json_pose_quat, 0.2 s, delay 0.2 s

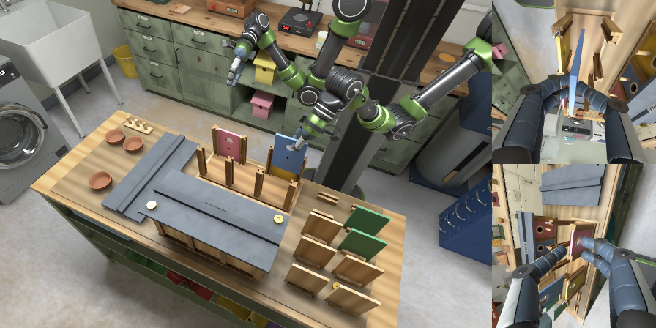R 309 -544 328, 61 -13 -78, -79 -20 -58, 21, tips 0 -20 145, 12 19 147, -12 19 147. L 474 -230 301, -11 -33 -94, 99 -3 -10, 3, tips 0 10 145, 12 -10 146, -12 -10 146. Base. Camera 1091 -156 936, -58 -23 -78, -41 91 4
{"right": {"position": [0.309, -0.544, 0.328], "rotation": [0.158, -0.719, 0.613, -0.288], "gripper": 0.021, "thumb": [0.000, -0.020, 0.145], "index": [0.012, 0.019, 0.147], "middle": [-0.012, 0.019, 0.147]}, "left": {"position": [0.474, -0.230, 0.301], "rotation": [0.080, 0.702, 0.691, -0.154], "gripper": 0.003, "thumb": [0.000, 0.010, 0.145], "index": [0.012, -0.010, 0.146], "middle": [-0.012, -0.010, 0.146]}, "base": [0.000, 0.000, 0.000]}

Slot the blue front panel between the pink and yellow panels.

{"right": {"index": [0.012, 0.019, 0.146], "middle": [-0.012, 0.019, 0.146]}, "left": {"position": [0.442, -0.323, 0.345], "rotation": [0.088, 0.699, 0.692, -0.158], "gripper": 0.000, "thumb": [0.000, -0.004, 0.138], "index": [0.012, 0.001, 0.142], "middle": [-0.012, 0.001, 0.142]}}
